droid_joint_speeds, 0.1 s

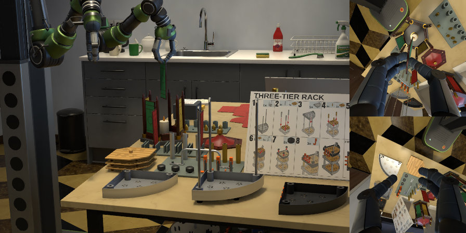R joints 22 3 137 -24 -104 -155, 401 -400 416, 0 0 -100, -49 87 0, 45, tips 0 -31 145, 12 31 147, -12 31 147. L joints -24 10 114 -30 -106 -129, 486 84 344, -9 -9 -99, 75 64 -13, 0, tips 0 8 144, 12 -7 146, -12 -6 146. Torso joints 836. Base. Camera 1209 -2120 639, -29 93 -22, 96 29 -2

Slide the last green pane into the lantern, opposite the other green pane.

[0.00, 0.00, 0.00, 0.00, 0.00, 0.00, 0.64, 0.000, 0.000, 0.000, 0.000, 0.000, 0.000, 0.000, 0.000, 0.000, 0.31, -0.06, -0.47, -0.06, 0.31, 0.54, 1.00, 0.000, 0.000, 0.000, 0.000, 0.000, 0.000, 0.000, 0.000, 0.000, 0.000, 0.000, 0.000, 0.00]
